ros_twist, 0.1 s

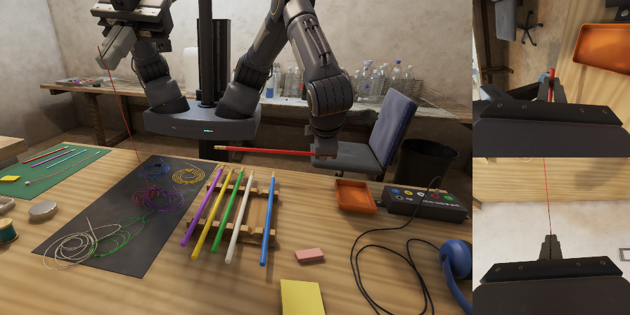R 710 69 329, 82 -5 -57, 2 100 -6, 0. L 421 443 84, -58 14 -80, 81 5 -58, 9. Camera 1067 322 368, -89 -15 -44, -18 98 2

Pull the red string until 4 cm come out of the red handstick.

right_twist: {linear: {x: -0.001, y: 0.002, z: 0.014}, angular: {x: 0.00, y: 0.00, z: 0.00}}
right_gripper: {position: 0.000}
left_twist: {linear: {x: 0.000, y: 0.000, z: 0.000}, angular: {x: 0.00, y: 0.00, z: 0.00}}
left_gripper: {position: 0.006}
